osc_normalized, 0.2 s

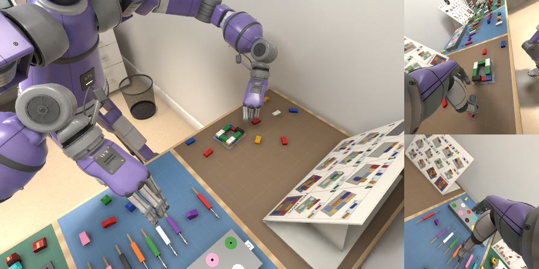R 419 -206 225, 0 0 -100, 100 0 0, 96, tips 15 -12 123, 21 106 124, 4 106 125, -13 107 122. L 453 276 47, -1 0 -100, -25 97 0, 17, tips 17 -24 106, 17 -70 108, 6 -43 74, -10 -40 66. Base. Camera 658 -331 655, -37 55 -75, 85 52 -4

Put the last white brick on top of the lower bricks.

[0.000, 0.000, 0.000, 0.000, 0.000, 0.000, -1.00, 0.000, 0.000, 0.000, 0.000, 0.000, 0.000, 0.000, 0.000, 0.000, 0.000, 0.000, 0.000, 0.183, 0.260, -0.003, 0.001, -0.007, 0.473, 0.66, 0.000, 0.000, 0.000, 0.000, 0.000, 0.000, 0.000, 0.000, 0.000, 0.000, 0.000, 0.000, 0.000, 0.000, 0.000]
